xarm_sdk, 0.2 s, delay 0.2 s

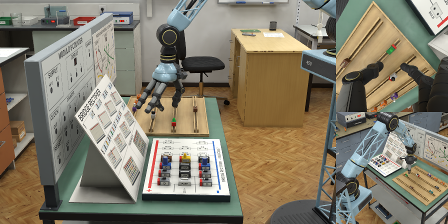R 751 -124 104, 0 1 -100, 90 43 0, 45, tips 0 -35 176, 30 124 158, 0 33 178, -30 124 157. Camera 1096 1321 630, -22 -91 -35, -97 23 -1
arm.set_servo_cartesian([751.3, -123.5, 104.1, 179.7, -0.2, 115.4])
arm.set_gripper_position(251)
arm.move_thumb(0.0, -35.0, 175.6)
arm.move_index(30.3, 123.8, 157.9)
arm.move_middle(0.0, 33.2, 177.9)
arm.move_ring(-30.3, 124.3, 157.3)

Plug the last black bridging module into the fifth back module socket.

arm.set_servo_cartesian([743.7, -230.2, 104.0, 180.1, 0.2, 98.0])
arm.set_gripper_position(252)
arm.move_thumb(0.0, -35.9, 175.3)
arm.move_index(30.3, 124.5, 157.3)
arm.move_middle(0.0, 32.5, 177.6)
arm.move_ring(-30.3, 124.7, 157.5)
